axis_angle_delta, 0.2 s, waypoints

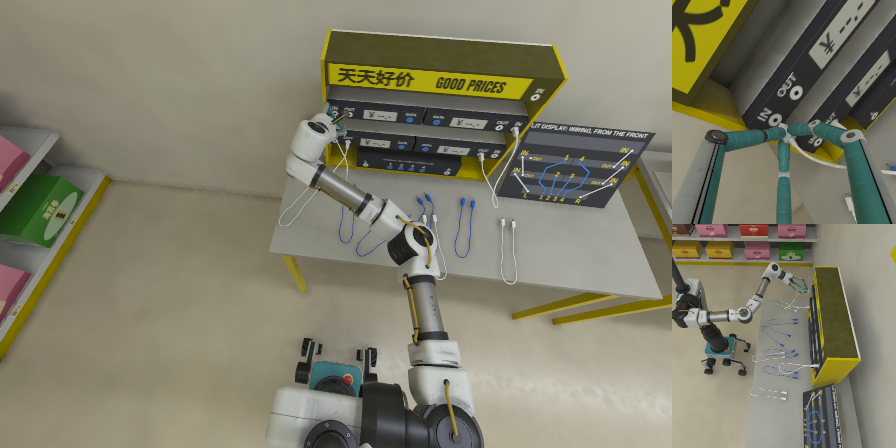R 866 117 306, 85 -7 -53, -53 -14 -84, 5, tips 0 -4 198, 10 6 199, -10 6 199. Base. Camera 149 7 960, 45 6 -89, 14 -99 0

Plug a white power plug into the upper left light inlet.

position: 0.8 0.0 -0.1; rotation: 0.13 -0.84 0.52 0.6; gripper: 1.2; thumb: 0.0 0.8 -0.3; index: -2.7 -0.8 -1.2; middle: 2.7 -0.7 -1.2
base: 0.0 0.0 0.0
